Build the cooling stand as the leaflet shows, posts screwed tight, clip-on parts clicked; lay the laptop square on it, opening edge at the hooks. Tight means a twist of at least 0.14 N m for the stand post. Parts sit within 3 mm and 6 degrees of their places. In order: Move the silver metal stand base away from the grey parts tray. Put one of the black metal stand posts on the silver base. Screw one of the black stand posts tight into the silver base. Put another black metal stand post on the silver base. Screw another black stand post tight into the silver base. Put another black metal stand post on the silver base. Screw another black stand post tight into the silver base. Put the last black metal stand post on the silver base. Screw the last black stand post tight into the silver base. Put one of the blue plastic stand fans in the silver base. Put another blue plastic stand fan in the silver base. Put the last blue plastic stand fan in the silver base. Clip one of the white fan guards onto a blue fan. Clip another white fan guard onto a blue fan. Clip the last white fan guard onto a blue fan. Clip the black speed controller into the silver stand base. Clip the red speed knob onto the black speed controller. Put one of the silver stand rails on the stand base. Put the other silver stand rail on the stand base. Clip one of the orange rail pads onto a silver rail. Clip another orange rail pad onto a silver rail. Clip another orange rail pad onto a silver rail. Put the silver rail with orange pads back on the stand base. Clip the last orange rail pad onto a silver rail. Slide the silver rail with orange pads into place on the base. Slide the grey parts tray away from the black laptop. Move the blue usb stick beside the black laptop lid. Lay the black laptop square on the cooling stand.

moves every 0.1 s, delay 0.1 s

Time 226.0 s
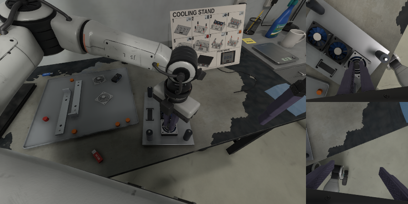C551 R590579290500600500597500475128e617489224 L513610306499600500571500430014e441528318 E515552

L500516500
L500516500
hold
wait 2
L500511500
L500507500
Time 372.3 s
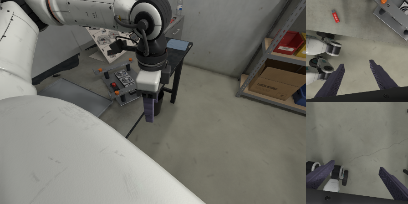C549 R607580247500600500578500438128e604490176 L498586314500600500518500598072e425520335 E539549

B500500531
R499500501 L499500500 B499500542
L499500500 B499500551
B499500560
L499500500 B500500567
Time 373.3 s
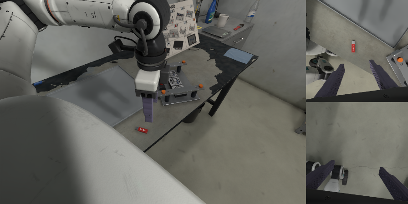C549 R606580247500600500578500438128e605490179 L497586314500600500518500598072e421520333 E539549

B500500563
B500500556
B500500547
R500500499 B500500537
L501500500 B500500526
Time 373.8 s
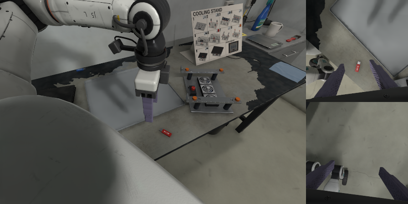C549 R606580247500600500578500438128e605490177 L497586314500600500518500598072e423520334 E539549

B500500513
R501500499 L501500500
hold
hold
hold
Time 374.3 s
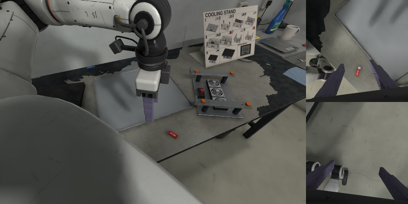C549 R607580247500600500578500438128e604490175 L497586314500600500518500598072e425520335 E539549

L493494507500497499500
L485489516500494498500
L475492527500490498500
L468498536500486497500
L466500540500484496500
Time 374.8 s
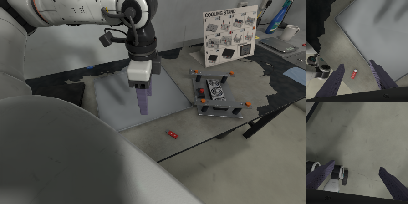C549 R607580247500600500578500438128e604490175 L489583323503600500506500600072e410525329 E539549

L465500540500482496500
L465500540501480496500
L465500540502479496500
L465500540502478496500
L465500540502477496500
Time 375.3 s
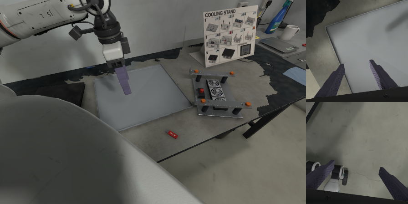C549 R607580247500600500578500438128e604490175 L469583346512599503469500595072e392534316 E539549

L465500541503476495500
L465500541504476495500
L464500542505476496500
L464499542505475497500e493508490
L464499542505474497500e496507493
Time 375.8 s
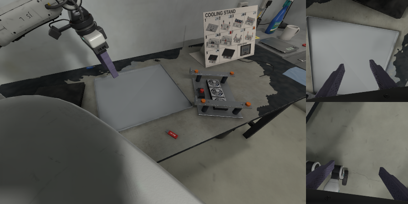C549 R607580247500600500578500438128e604491175 L449583369517597516430501571072e385538308 E539549

L464499542506474497500e497504494
L464499542506475497500e498501497
L463499542506476498500e501500501
L462500542507476499500
L463499542507477499500
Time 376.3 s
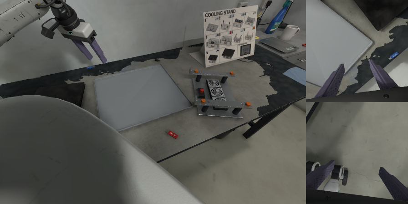C549 R607580247500600500578500438128e604490175 L428583392511594532405501530072e385539307 E539549

L463500542506478500500
L463503542506479501500
L465511539506481501500
L468522535506482501500
L476534527505484501500
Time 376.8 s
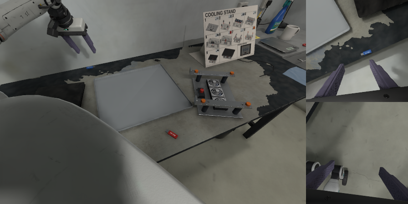C549 R607580247500600500578500438128e604490175 L407587413496591542401500490072e390536314 E539549

L485541519505486501500
L492536510504490501500
L498526504502494501500
L501513501
L501504500
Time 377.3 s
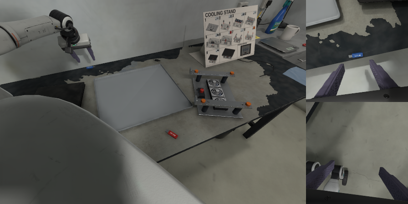C549 R607580247500600500578500438128e604490175 L400604420485588545405500470072e393536317 E539549

L501501500
hold
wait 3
L501500500
hold
hold
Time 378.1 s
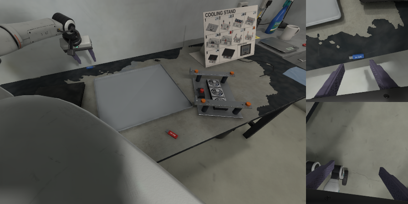C549 R607580247500600500578500438128e604490175 L400605420485588545405500470072e393536317 E539549

hold
L497505507500500500496
L495511513
L496519510
L498523505501500500500e506500507
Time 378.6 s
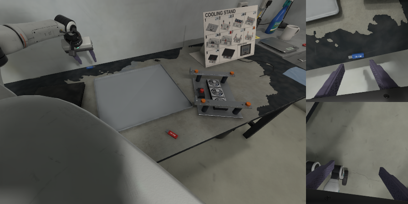C549 R607580247500600500578500438128e604490175 L399610424485588545405500470068e396537321 E539549

L499521502e504500504
L500517501e503502503
L501509501e501501502
L500502500
hold
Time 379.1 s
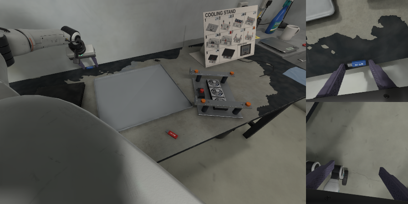C549 R607580247500600500578500438128e604490175 L399617425486588546405500470068e398537322 E539549

hold
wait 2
L500500500500500500497
hold
L500500500500500500497
L500500500500500500497
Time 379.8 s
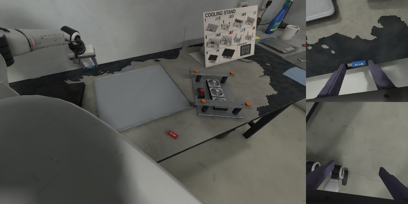C549 R607580247500600500578500438128e604490175 L399617425486588546405500470065e398537322 E539549

hold
L500500500500500500497
hold
L500500500500500500497
hold
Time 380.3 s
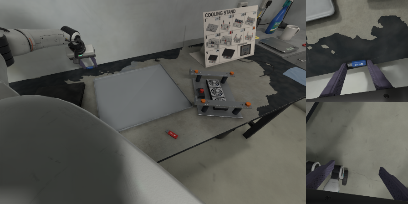C549 R607580247500600500578500438128e604490175 L399617425486588546405500470056e398537322 E539549

L500500500500500500497
hold
L500500500500500500497
hold
L500500500500500500497
hold
L500500500500500500497
L500500500500500500497
L500500500500500500497
L500495499500500500497
L501486497500499500497
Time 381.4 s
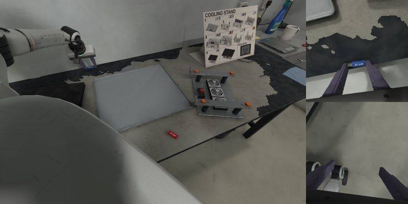C549 R607580247500600500578500438128e604490175 L399617425485588546405500470051e398537322 E539549

L503484492500499500497
L506491483500498500500
L508497477500497499497
L508499476500497499497
L508500476500497500497
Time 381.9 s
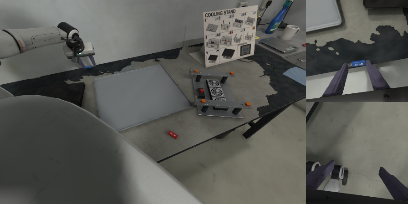C549 R607580247500600500578500438128e604490175 L402612416484587546406501466051e390537314 E539549

L508501476499497500500
L507505481499498500500
L504512489
L502512495500500500497
L501506499500500500497
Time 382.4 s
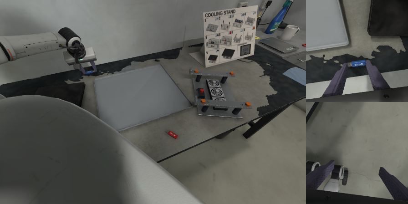C549 R607580247500600500578500438128e604490175 L405615407482587545407500463051e387538310 E539549

L500502499499500500500
hold
hold
L500501501
L500502501
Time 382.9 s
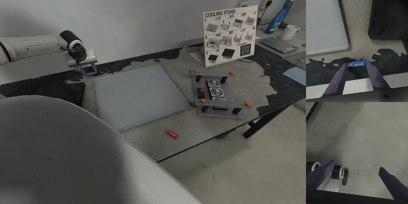C549 R607580247500600500578500438128e604490175 L405616407482588545407500463051e387538310 E539549

L499503500
L500503500
L500502500
hold
hold
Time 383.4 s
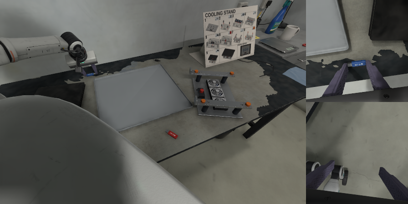C549 R607580247500600500578500438128e604490175 L405617407482588545407500463051e387538311 E539549

L500500500500500500520
hold
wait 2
L500498500
L501487499497500498500
L501475498492500497500
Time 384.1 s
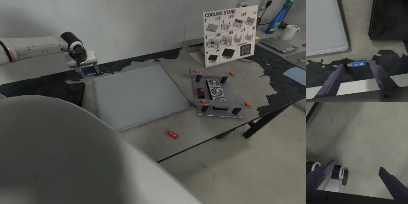C549 R607580247500600500578500438128e604490175 L405616406483588544407500463071e387538310 E539549

L501464495485500495500
L502456492479500492500
L504454488477500491500
L507456485478500492500
L507467483484500494500e522485518
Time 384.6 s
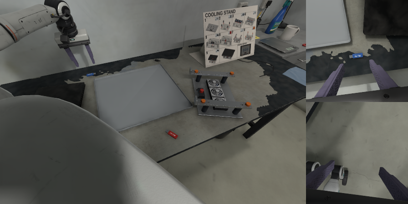C549 R607580247500600500578500438128e604490175 L406594402496599513407501463071e398533322 E539549

L505481484491500497500
L502492491496500499500
hold
L500500500
hold
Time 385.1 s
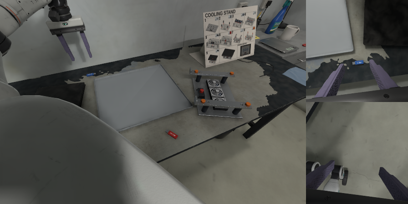C549 R607580247500600500578500438128e604490175 L408587397500600500407501464071e399531323 E539549

hold
B500500504
B501500511
B501500520
B501500528
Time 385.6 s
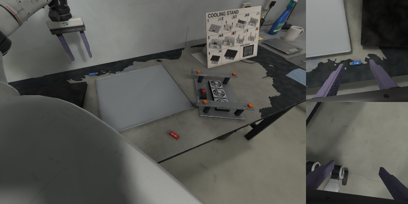C549 R607580247500600500578500438128e604490175 L408587397500600500407500463071e399531323 E539549

L499500499 B502500535
R500500501 B503500542
L499501500500499500500 B503500549
B503500555
L499500500 B503500560
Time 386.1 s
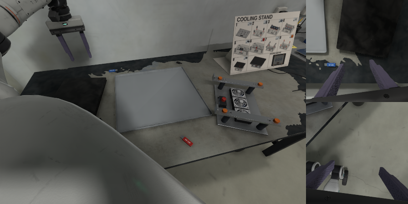C549 R607580247500600500578500438128e604490175 L408587397500600500407500463071e399531323 E539549

B504500565
L499500500 B504501570
B504501574
R499500501 B504500577
B504500578
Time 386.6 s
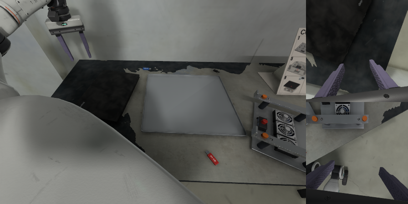C549 R607580247500600500578500438128e604490176 L408587397500600500407501463071e399531323 E539549

R500500500 B505500579
B505500580
L500500499 B505500580
B504501579
L500500500 B504501577
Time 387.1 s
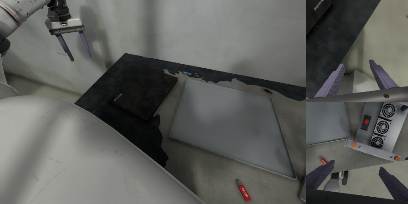C549 R606580247500600500578500438128e604490176 L408587396500600500407500463071e399531322 E539549

B504500574
B504500570
B504500566
B503500562
B503500556
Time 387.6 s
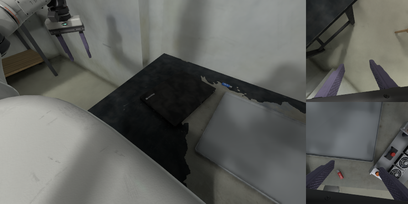C549 R606580247500600500578500438128e604490176 L408587397500600500407501463071e399531322 E539549

R500500499 B503500549
L501500501 B503500543
B502500536
L501500500 B501500528
R500500499 B501500520
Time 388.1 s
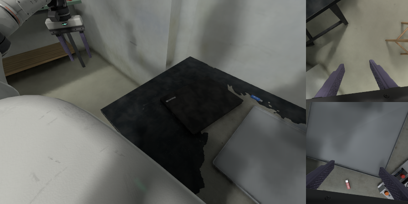C549 R606580247500600500578500438128e604490175 L408587397500600500407501463071e399531323 E539549

B501500513
R501500499 L501500501
hold
hold
hold
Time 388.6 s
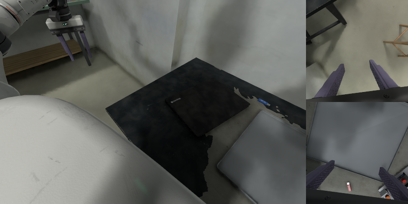C549 R607580247500600500578500438128e604490175 L408587397500600500407500463071e400531323 E539549

hold
E491498
E467495
E436490
E410487
E402485
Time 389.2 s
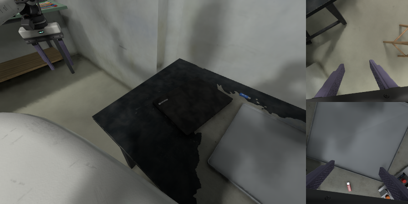C547 R600581270500600500590500457128e614491199 L373588372500600500418500443071e381532298 E526547

E415487
E446492
hold
hold
hold
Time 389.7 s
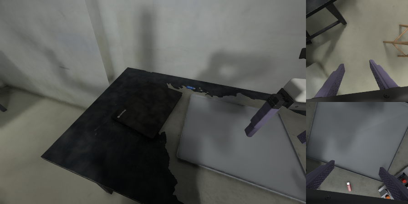C544 R583582298500600500599500486128e617492234 L336589328500600500439500421071e366532260 E508544

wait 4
R501500500500501500500
R501499499500502501500
R502498498500504501500
R504498497500507502500
R505497495500510503500
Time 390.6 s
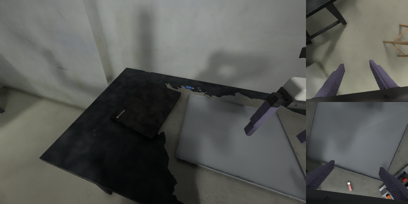C544 R584581297499600500598501481128e618493233 L336589328500600500439500421071e366532259 E508544

R506497494500512504500e505502487
R506496494500514505500e505502486
R505495493499516506500e506505484
R505496492499518507500e507507483
R504496491498520508500e508509481
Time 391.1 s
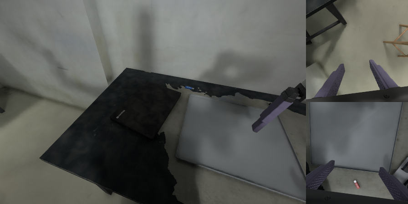C544 R587579294489599501589511456128e622495224 L336589328500600500439500421071e366532259 E508544

R502495491498521510500e509511481
R500496491497522511500e509514480
R498496491496522513500e509516480
R494495491495522515500
R491495492494523516500
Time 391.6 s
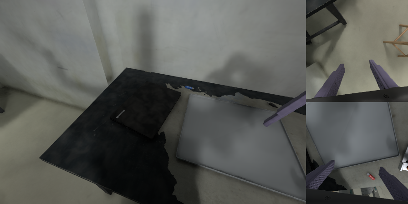C544 R587577289468595505559524423128e628504212 L336588328500600500439500421071e366532259 E508544

R488495493492523517500
R483493494491521519500e510529486
R479492495490519521500e510533489
R476491496488518522500e508532493
R473488497486516523500e507534498
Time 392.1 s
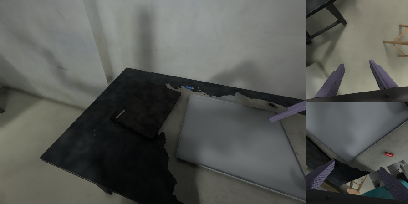C544 R578573285438578509513521403128e632520205 L336588328500600500439500421071e366533259 E508544

R470485497484513523500e507537502
R467483497482509523500e506536509
R465482499481505523500e504537516
R463484501480502522500e502539523 Le501501500
R460483500479499520500e500536530
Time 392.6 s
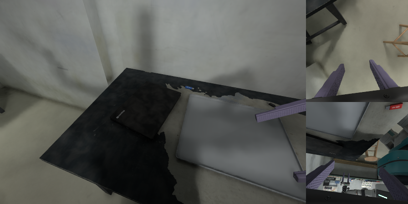C544 R560564284412547502491487401128e635541211 L336589328500600500439500421071e366533259 E508544

R458482499479495517500e497531537
R464489506486492510500e494528542
R473501518497491504500e489525548
R475508525505492500500
R472510526507492498500
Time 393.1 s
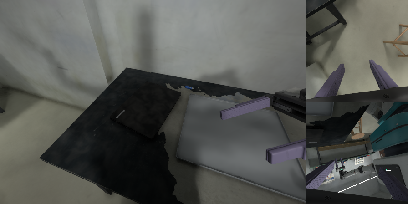C544 R541560289406527481509463407128e630556236 L336588328500600500439500421071e366533259 E508544

R468509525507492496500
R464508524507492495500
R461508521507491494500
R459508519507491493500
R458506517508491492500
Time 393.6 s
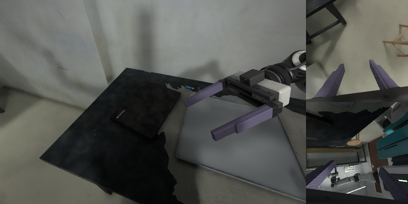C544 R521564302413538468523474406128e613561264 L336589328500600500439500421071e366533259 E508544

R457506514508492491500
R464508513499498485500
R476510515488508478500
R484511517483514474500
R489511517484517473500
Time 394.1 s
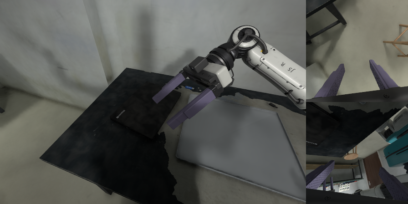C544 R502569310429559462516461409128e594550282 L336589328500600500439500421071e366533259 E508544

R492510517487519473500e478465515
R496508518490520473500
R498506519492521474500
R500504519495521476500
R504502519497522477500
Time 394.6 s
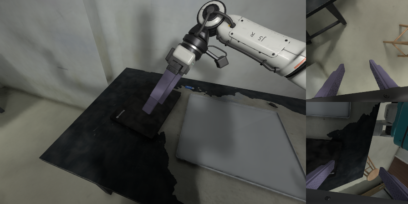C544 R499573320453582468459448425128e580532289 L336588328500600500439500421071e366533259 E508544

R506499520499522479500e478471503
R507497519500522481500e481472500
R508495518502521483500e481475500
R508493518503520484500e481478498
R508491517504519486500e483480497
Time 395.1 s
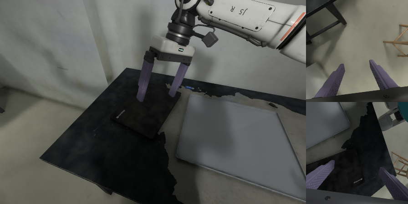C544 R502572331477596482417471452128e569518289 L336589328500600500439500421071e366533259 E508544

R508491515505517488500e485482497
R508491513505515489500
R508490511504513491500
R507491510504512493500
R505493508504510494500
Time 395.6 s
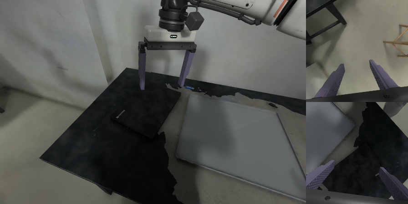C544 R507567338494600495403493479128e562510288 L336589328500600500439500421071e366533259 E508544

R504493506504507496500
R503495504503505497500
R502497503501503498500
hold
hold
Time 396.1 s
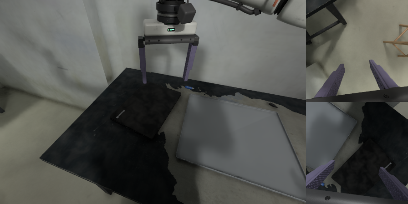C544 R508564341500600500401500490128e559508287 L336588328500600500439500421071e366533259 E508544

hold
R499511502501500501472 L509494503500503500528
R498524504501500502500 L520489506501506500500
R499535504501500504500 L534492510501510500500
R498542503503500506500 L544498513501513499500
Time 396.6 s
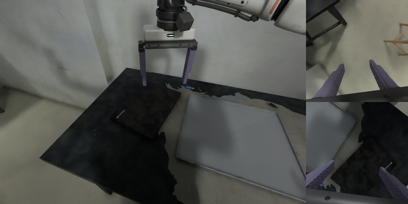C544 R508571342498600501401498490128e563513288 L342586330500600502434501425071e365533259 E508544

R497545502503501508500e525518503 L549500515501516499500
R497545502503501508500 L550500515501518499500
R498544501503500507500 L550500515502519499500e504493509
R499541501503500506500 L549500515502520498500e505493511
R499531501502500504500 L550499515502521498500
